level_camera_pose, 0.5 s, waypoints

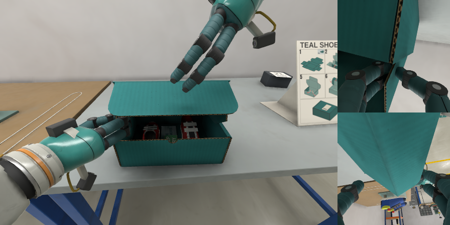R 28 57 243, -60 80 0, -7 -5 -100, 95, tips 0 -57 146, 12 56 147, -12 56 147. L -112 163 244, 32 16 94, -95 11 30, 0, tips 0 10 144, 12 -4 145, -12 -6 146. Base. Head 0 32. Camera 1061, 0 52 85, 100 0 0
R507514311440580500493495400095t500500500i500500500m500500500 L472541311532516594405511530000t500500500i500500500m500500500 B500500500 E500500

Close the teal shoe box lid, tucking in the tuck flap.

R501516311441580493500491400096 L472542311532517593405511530000t500487494i500522485m500512495
